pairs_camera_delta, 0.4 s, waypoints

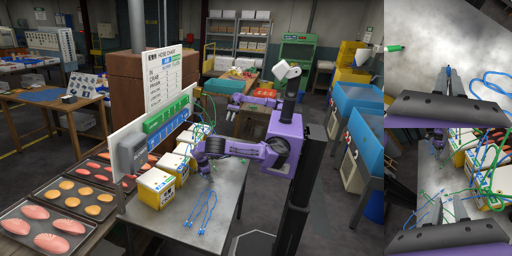R 288 -62 1789, -37 86 -35, -89 -22 40, 28. L 115 319 1448, 36 84 40, -1 43 -90, 12. Base. Camera 929, 3 -90 -43

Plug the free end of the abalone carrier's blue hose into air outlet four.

R: position x=+0 y=+0 z=+0 | L: position x=+5 y=-18 z=-17 rotation rx=-0.4 ry=+4.0 rz=+1.1 grip=-11 | base forward=+0 left=+0 turn_left=+0.0
